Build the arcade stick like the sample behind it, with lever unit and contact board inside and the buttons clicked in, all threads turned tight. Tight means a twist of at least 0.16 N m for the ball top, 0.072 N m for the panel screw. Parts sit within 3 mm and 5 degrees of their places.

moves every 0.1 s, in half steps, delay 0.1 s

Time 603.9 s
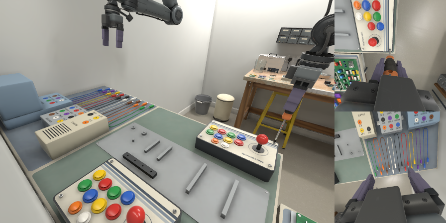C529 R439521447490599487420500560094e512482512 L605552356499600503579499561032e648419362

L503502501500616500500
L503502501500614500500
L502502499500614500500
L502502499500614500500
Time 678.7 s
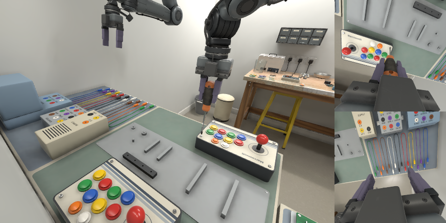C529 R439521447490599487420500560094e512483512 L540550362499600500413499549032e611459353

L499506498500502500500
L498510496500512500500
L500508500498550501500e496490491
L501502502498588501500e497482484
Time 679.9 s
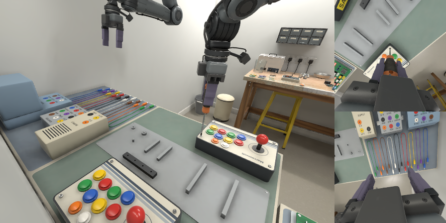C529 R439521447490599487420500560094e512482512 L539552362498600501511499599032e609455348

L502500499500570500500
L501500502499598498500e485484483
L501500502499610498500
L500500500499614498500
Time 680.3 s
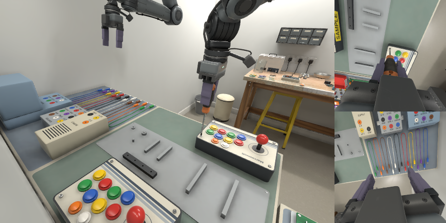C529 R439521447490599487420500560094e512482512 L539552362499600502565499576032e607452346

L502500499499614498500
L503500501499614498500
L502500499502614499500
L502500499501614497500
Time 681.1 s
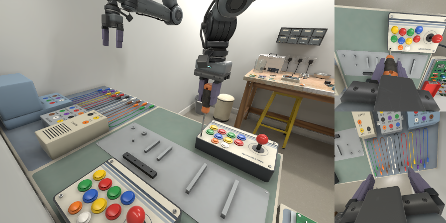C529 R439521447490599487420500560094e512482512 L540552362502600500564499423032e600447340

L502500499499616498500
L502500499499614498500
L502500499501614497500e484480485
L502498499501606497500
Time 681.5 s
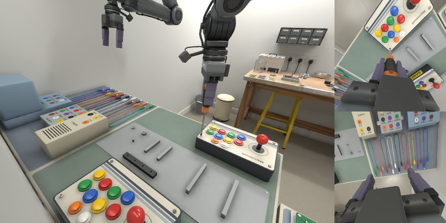C529 R439521447490599487420500560094e512482512 L539552362502600498482499402032e597444338

L502494499499566498500
L502488499499516498500
L500490500500456500500
L498496501500408500500
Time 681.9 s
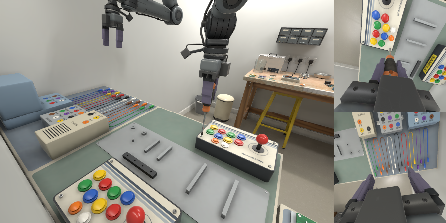C529 R439521447490599487420500560094e512482512 L540550362502600497450499413032e596441336

L500500500500388500500
L500500500500386500500e512512507
L500500500498386501500
L498500501498386501500
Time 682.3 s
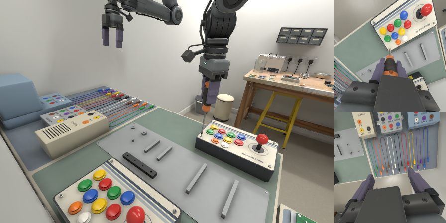C529 R439521447490599487420500560094e512482512 L540550362503600500531499405032e598444338

L498500501498386501500
L500498500500386500500
L500498500500386500500
L500500500500386500500e513508509
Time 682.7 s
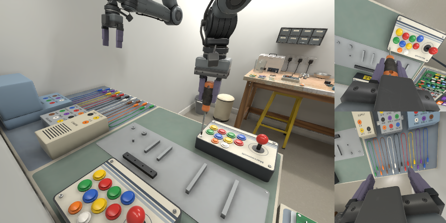C529 R439521447490599487420500560094e512482512 L540550362502600502593499462032e601447341

L500500500500386500500
L499500498498386501500
L500500500500386500500
L498500501500386500500
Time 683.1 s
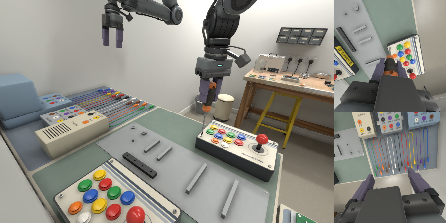C529 R439521447490599487420500560094e512482512 L540550362500600502589499546032e605450343

L499500498500386500500
L500500500500384500500e511510510
L502500499500386500500
L499498498500386500500
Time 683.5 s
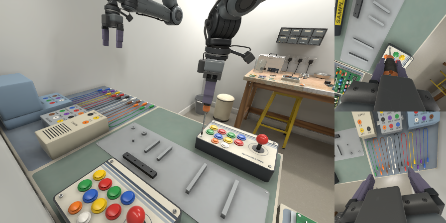C529 R439522447490599487420500560094e512482512 L539550362498600502521499598032e608452346

L500500500500386500500
L500500500500386500500
L500500500500384500500
L500500500500394500500e501512513
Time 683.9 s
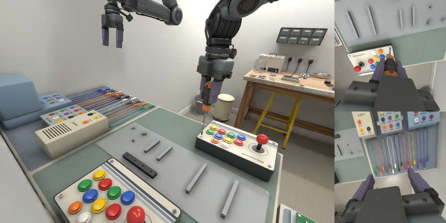C529 R439521447490599487420500560094e512483512 L540550362498600500439499579032e610456350

L500500500500434500500
hold
L500498500500496500500
hold
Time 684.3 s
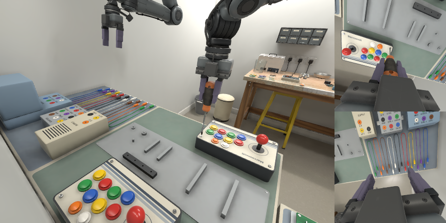C529 R439521447490599487420500560094e512482512 L540550362498600499413499549032e611457352

L500500500
hold
L500506500500502500500
L497510499500512500500
L498508501500550500500
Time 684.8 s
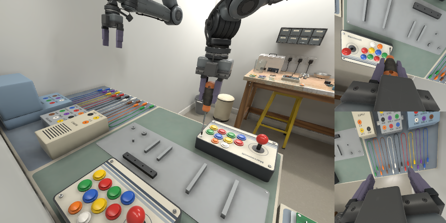C529 R439521447490599487420500560094e512482512 L540551362498600499413499549032e611457352

L500502500498588501500
L503502501501606502500
L501502502500612500500
L501502502500616500500e484484481
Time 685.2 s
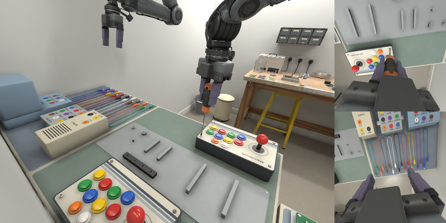C529 R439521447490599487420500560094e512482512 L539552362497600500453498588032e611455350

L501502502500616500500
L501502502500614500500
L501502502499614498500
L501502502499614498500
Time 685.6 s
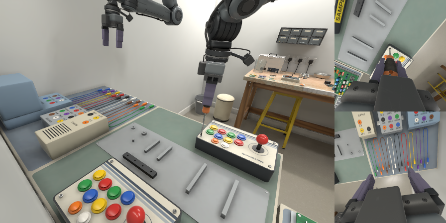C529 R439521447490599487420500560094e512483512 L539552362498600502538499593032e608452346

L503502501500614500500e479484483
L503502501500614500500
L502502499499614498500
L501500502499616498500
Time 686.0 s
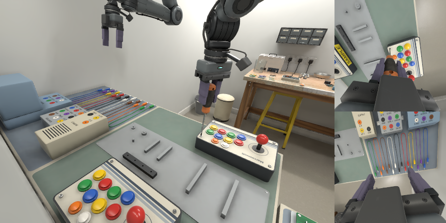C529 R439521447490599487420500560094e512482512 L539552362500600503595499531032e604449343

L502500499501614497500
L502500499502614499500
L502500499500614500500
L503500501499614498500e478482486
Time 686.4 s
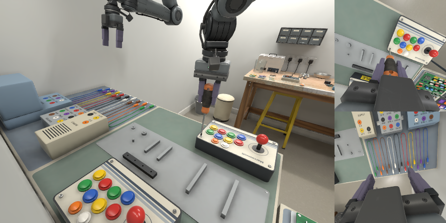C529 R439521447490599487420500560094e512482512 L539552362503600502585499447032e600447340

L502500499499614498500
L502500499499616498500
L502500499499614498500
L502500499499614498500
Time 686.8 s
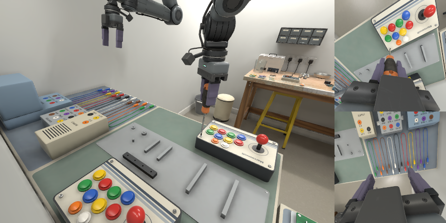C529 R439521447490599487420500560094e512482512 L540552362503600499514498401032e597443338

L501498497501606497500
L501492497499566498500
L500488500499516498500
L501492502500456500500
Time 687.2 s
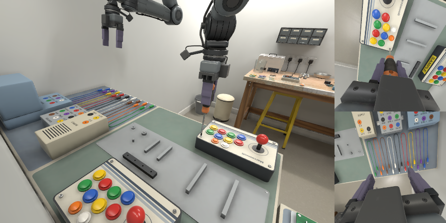C529 R439521447490599487420500560094e512482512 L540551362502600497446498416032e595440336

L498496501500408500500e506510504
L500498500500390500500
L498500501500386500500
L501500502500386500500
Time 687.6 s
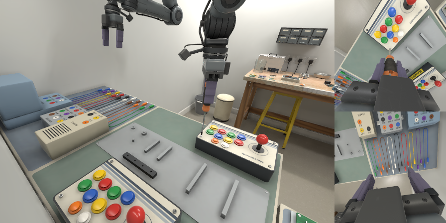C529 R439521447490599487420500560094e512483512 L540550362503600498499498400032e596442337

L500500500498386501500
L499500498498386501500
L500500500500386500500e513510509
L500500500500386500500
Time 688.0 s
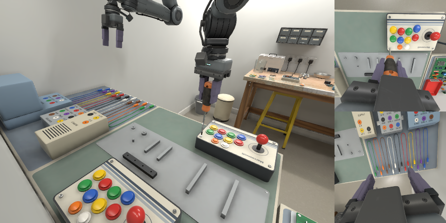C529 R439521447490599487420500560094e512482512 L540550362503600501575498434032e600446340

L499500498500386500500
L500500500500386500500
L500498500500386500500
L498500501500386500500
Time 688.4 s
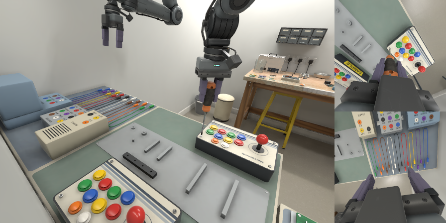C529 R439521447490599487420500560094e512482512 L540550362501600503599498515032e603448342

L498500501500386500500e513508509
L500500500500384500500
L501498497500386500500
L500500500500386500500
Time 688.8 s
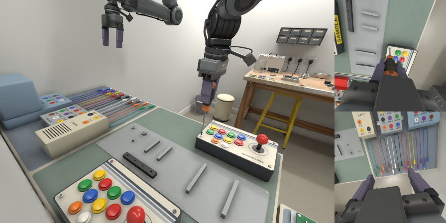C529 R439521447490599487420500560094e512482512 L539550362498600503552498586032e607450345

L500500500500386500500
L500500500500386500500
L500500500500386500500e505512511
L500500500500386500500
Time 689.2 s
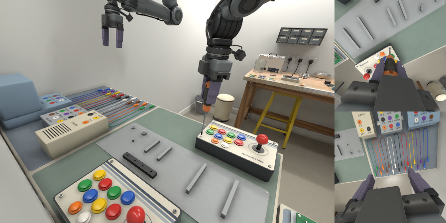C529 R439521447490599487420500560094e512482512 L540550362497600501468498595032e610454348

L500498500500394500500
L500498500500434500500
L499500498500476500500
hold
